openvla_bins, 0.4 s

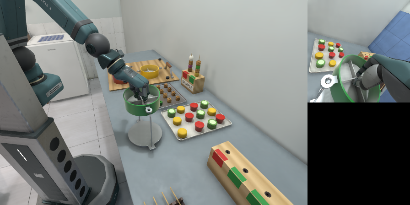R -45 -11 605, 13 76 63, 88 20 -43, 0, tips 15 37 124, 16 56 125, 6 45 63. Base. Camera 1382, -2 -81 -58

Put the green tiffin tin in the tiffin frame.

129 135 133 119 124 120 1 128 128 128 128 128 128 128 128 128 128 128 128
